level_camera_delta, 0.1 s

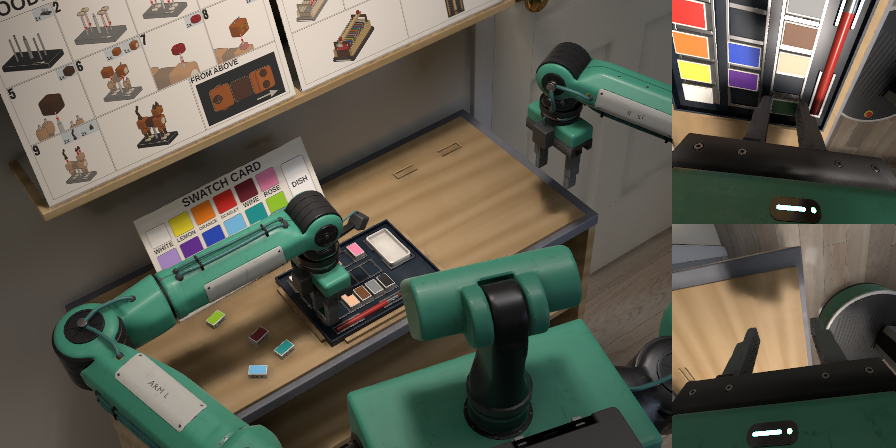R 280 1212 1350, 0 100 -1, 55 -1 -84, 60. L -123 1300 1136, 0 100 0, 55 0 -84, 29. Base. Camera 1331, -6 70 72, 100 8 0

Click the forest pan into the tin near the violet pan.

R500500501500500500500 L499500501500500500515 B500500500
